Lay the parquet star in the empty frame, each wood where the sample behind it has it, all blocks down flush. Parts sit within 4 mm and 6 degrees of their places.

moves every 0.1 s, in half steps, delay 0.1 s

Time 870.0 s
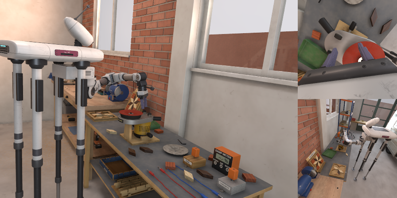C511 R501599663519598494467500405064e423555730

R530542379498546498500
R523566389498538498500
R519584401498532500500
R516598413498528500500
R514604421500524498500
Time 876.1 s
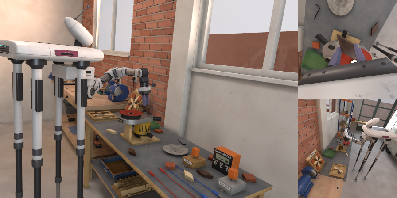C511 R502590655519598491462499407039e431543724

R460516622502440500500
R456520622500440500500
R454522624500438500500
R450524622500436502500
R446528618502434502500
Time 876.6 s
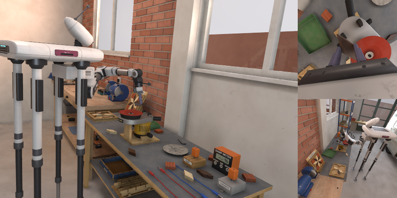C511 R491595688521598502517499401039e403544732

R442534615502436500500
R439540613502436500500e414512498
R437544611500436500500
R435546607500438502500
R431546603500438502500
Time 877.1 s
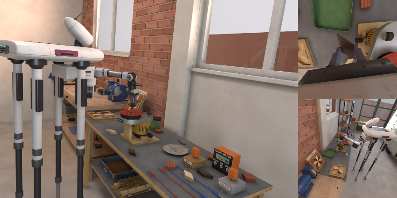C511 R475605718516598513569499428039e379546732

R427546601502440500500
R425548599502440500500
R421548596500442500500
R419548594500444500500
R417548592500446500500e453526486
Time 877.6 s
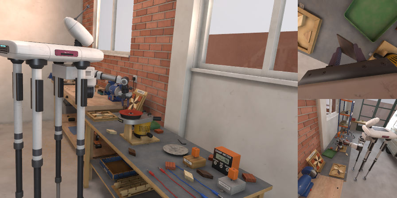C511 R455618745506598519597499475039e362550728

R416548588500446502500e459528488
R412550586502448502500
R410548584502452500500
R408548580500454500500
R406548578500458500500
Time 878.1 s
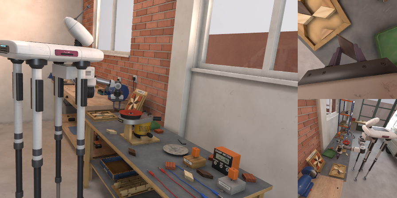C511 R431631768497598520598499522039e351557724

R404550575502462500500
R404550571502466500500
R419548556500472502500
R440546539500482502500
R469532521502492500500
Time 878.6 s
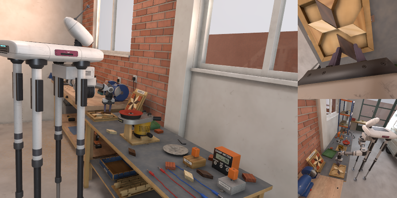C511 R408644785490598517586500550039e344564721

R490516508
R500506500500500500500
hold
hold
hold
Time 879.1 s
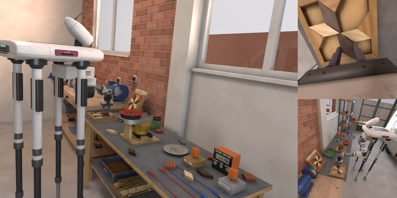C511 R405648787490598517585499552039e343567721

R504502502
R508504504
R508508504
R506510502
R502514502
R502518500
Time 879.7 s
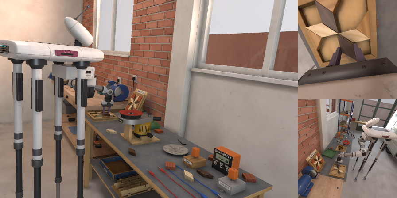C511 R407649788490598517585500552039e344568722

R500522500
R500522500
R500516500500498500500
R500510500500498500510
hold
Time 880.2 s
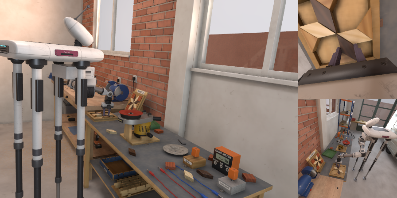C511 R407654788490598517585499553039e345570723

hold
hold
hold
hold
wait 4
R500476500
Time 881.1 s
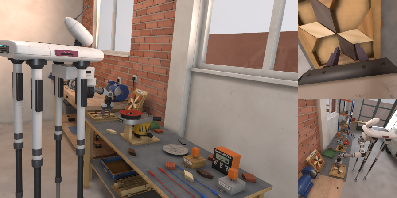C511 R407655788490598517585499553049e345571723

R506450496500502500532
R537436478502508500500
R574438460502516502500
R601448447502524502500
R611462441502530502500
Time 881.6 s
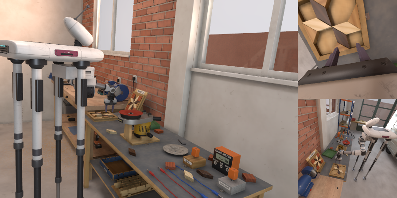C511 R417642782491598519589499546060e347564723

R615472437502534502500
R615474437502538500500
R617480438504542500500
R617484438504544500500e567500525
R619488438504546500500
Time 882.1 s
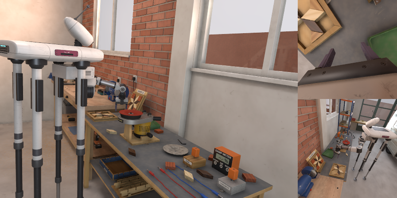C511 R448635766497597525599500513081e361559730

R619492438504548500500
R619496438504550498500
R619498436504550498500
R619504436504548498500
R621508436504546498500
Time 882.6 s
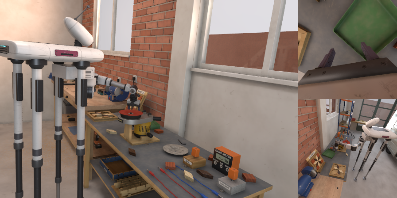C511 R480633749509596527595500469081e382560735

R619512438504546496500
R619514436504544496500
R617518436504540496500
R617522436502538496500
R617526438502534496500
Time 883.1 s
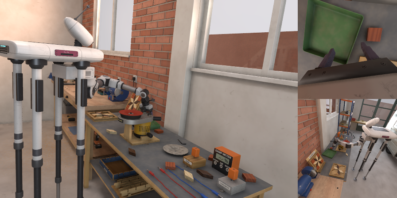C511 R511637732521595525576500435081e409564735

R613528439502530496500
R590534450502522496500
R562534465502512498500
R531524483500506498500
R510512496
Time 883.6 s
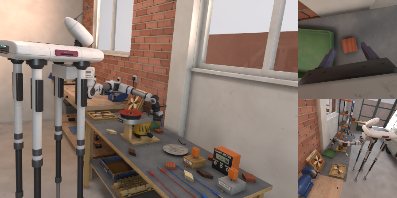C511 R535645718527594521561501421081e431571728

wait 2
R500500500
hold
R500502500
R500512500
R500524500
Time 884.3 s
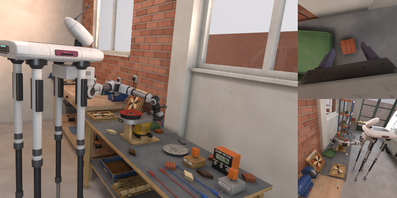C511 R535646718528594521560500420081e432572728

R500536500
R500540502
R498538502
R500530500
R500520498
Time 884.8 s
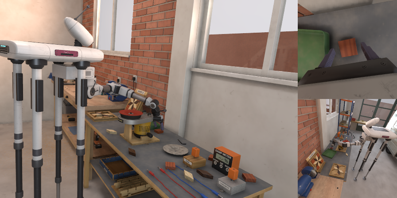C511 R535655719528594521560500420081e433577728

R500512500
hold
hold
R500500500500500500464
hold
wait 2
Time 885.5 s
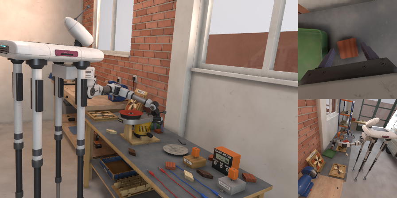C511 R535658719528594521560500420081e433578727

hold
hold
hold
hold
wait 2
R504476506
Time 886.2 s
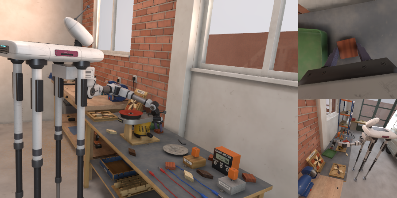C511 R535658719528594521560500420056e433578727

R503452516
R482432533500496500500
R456426546500492500500
R421442556500486502500
R397464557500480502500
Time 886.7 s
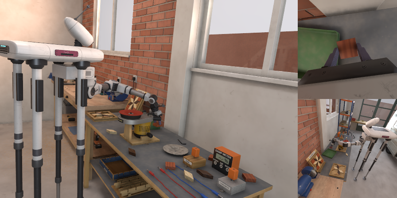C511 R529643726527594522563500423056e428571730

R383480558500476502500
R381484558500472500500
R381484558500470500500
R379486556500468502500
R379486556500466502500
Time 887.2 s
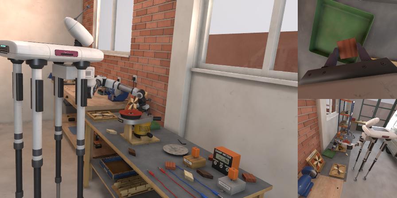C511 R499638742521594528580500440056e400564736

R381488558500466500500
R381488558500464500500
R379490556500464502500
R379490556500462502500
R381494556500462502500
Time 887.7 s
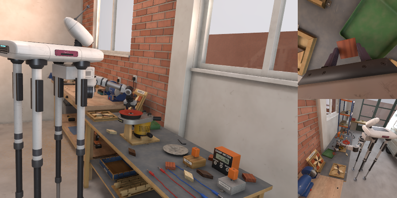C511 R466635757511594533595500468056e374560734

R381496556500462500500
R379498556500462500500
R379500556500462500500
R379502556500462502500
R379506556500462502500
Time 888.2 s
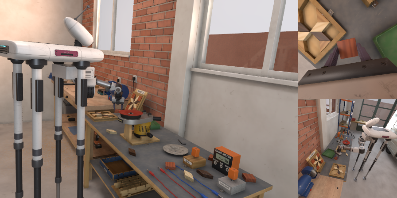C511 R434634772499594535600500503056e352558726

R381508556500464502500
R381512556500466500500
R381512554502468500500
R381514554502470500500
R383516554500472500500
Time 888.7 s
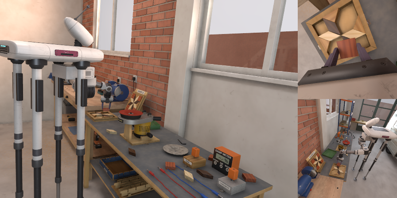C511 R402637787488594533594500534056e339559717

R383520556500476500500
R387522553500480500500
R406528544502484502500
R432534533502488502500
R465528516
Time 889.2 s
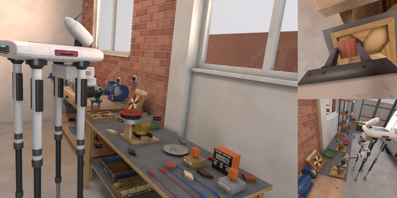C511 R374643800482594530586501551056e332563712

R488514505
R500504500
R502502500
R502502500
hold
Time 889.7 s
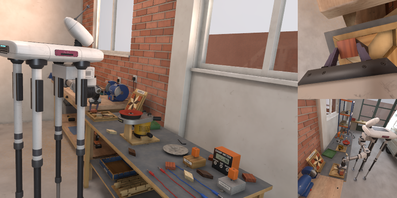C511 R371646802481594530585501553056e332566713

hold
R500506500500500498500
R500514500
R500520500500500498500
R500522500
R500522500
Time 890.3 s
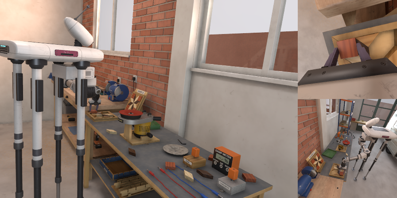C511 R371649802482594530585500553056e332568713

R500520500
R500514500
R500508500500500500510
hold
hold
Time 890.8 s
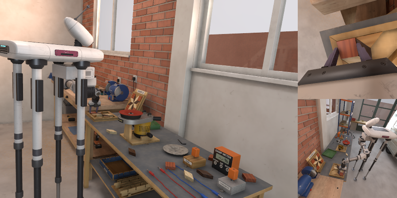C511 R371653802482594530585500553056e332570713

hold
hold
hold
hold
hold
R500474500
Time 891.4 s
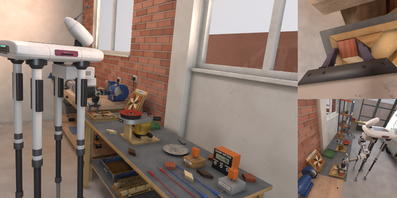C511 R371653802482594530585500553066e332570713

R508448496500502500515
R547434482500508500500
R592436464500512500500
R621446450500518500500
R631456442498522500500
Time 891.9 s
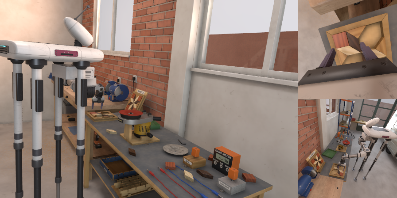C511 R384640797484594531588499547081e333563713

R631460438498524500500
R631462434500526500500
R628462430500528500500
R626462426500528500500
R624462424500528500500
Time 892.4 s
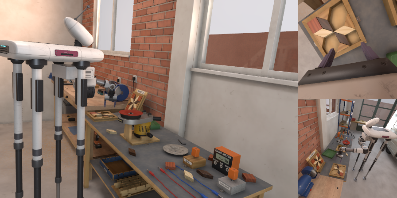C511 R419629779492594534597500525081e343555719

R622462420498530500500
R620462416498532500500
R616462411500532500500
R613464407500534500500
R611462405500534500500
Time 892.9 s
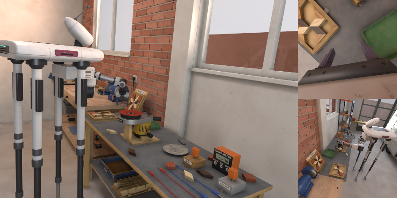C511 R451619757501594535600500497081e359549727

R609462401498534500500
R607462399498534500500
R603462397500534500500
R599464393500534498500
R597464389500536498500
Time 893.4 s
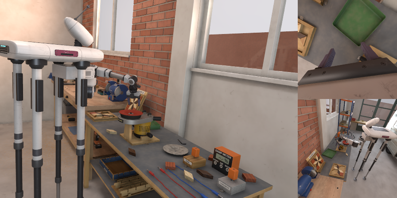C511 R479609730512594533594500466081e382543731

R594464386500536500500e606514505
R592470384500536500500e610524501
R588478380498536500500e611512489
R584482376500536500500e611496475
R582486372500534498500
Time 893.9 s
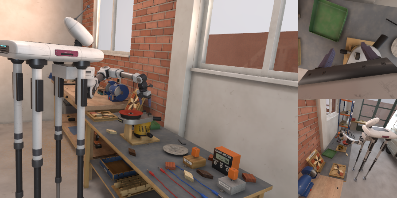C511 R504601698521594527578500438081e410544731

R578494370500534498500
R574500367498536500500
R569506365498536500500
R565514363500534498500
R561528365500532498500
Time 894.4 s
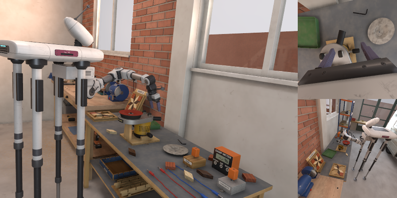C511 R523600663529594519555500416081e440543719

R557538365498530498500
R548550366498530500500
R544556366500530498500
R540562366500528498500
R536562368498526498500
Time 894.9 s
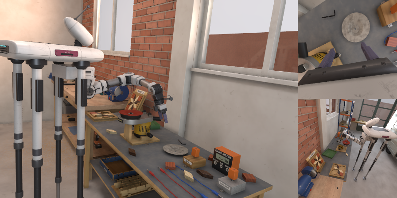C511 R537612627534594511530500404081e464550698

R532564367498524500500
R528564365500524500500
R525564365500522498500
R523564365498522498500
R518564367498520498500
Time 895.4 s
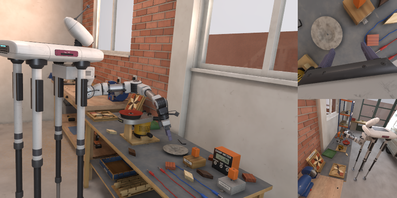C511 R544629591535594503508500400081e480561671

R514562371498518498500
R509558398500512498500
R505548432500508500500
R504530468
R502514490
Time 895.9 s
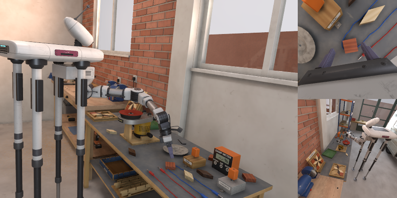C511 R546644564535594499496500400081e484572645

R502504500498500498500
hold
hold
hold
R498514500
R498528498
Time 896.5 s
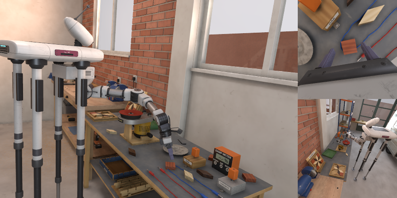C511 R546645564536593498496500400081e484573644

R498542498
R498544498502500502500
R500540500
R500532500500500500500
R500522500
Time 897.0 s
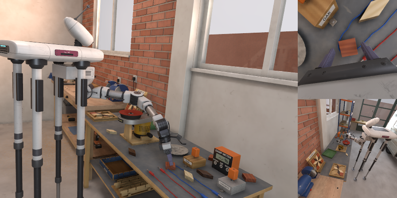C511 R546654563535594499495500400081e484578642

R500512500
R500506500
hold
R500500500500500500464
hold
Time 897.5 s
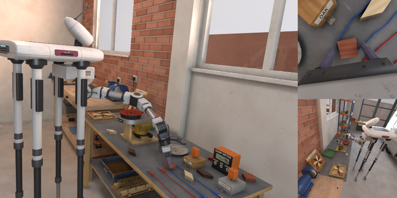C511 R546658563535594499495500400081e483580642

hold
hold
hold
hold
hold
hold
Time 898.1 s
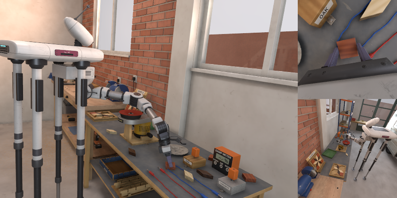C511 R546658563535594499495500400056e483580642

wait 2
R500474500
R500446508
R498426542500498500500
R496422582500496500500
R495426608500496500500
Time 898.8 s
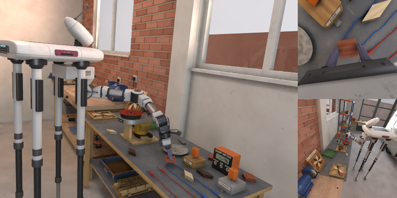C511 R546646569535594499496500400056e484575646

R492432618500496502500
R488436620500494502500
R486436619500494500500
R484436619502494500500
R482436619502492502500
